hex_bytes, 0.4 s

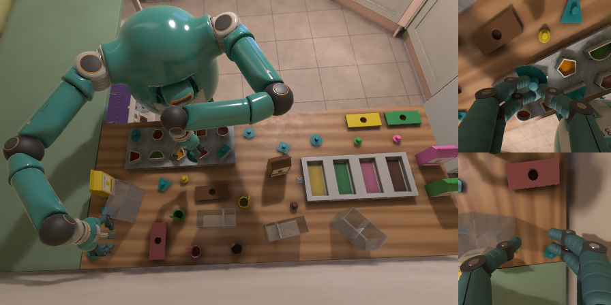R -433 833 38, 2 100 -2, -3 -2 -100, 37, tips 0 -27 145, 12 26 147, -12 27 147. L -180 827 324, 0 100 1, -89 0 46, 3, tips 0 11 146, 12 -14 147, -12 -5 145. Base. Camera 1841, -5 93 35, 100 6 0

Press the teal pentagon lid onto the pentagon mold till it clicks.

3BF9429D58367DCB58B538008008008008008008008008008769857C17FB7FFB91FFF800800800800800800800800800800800800
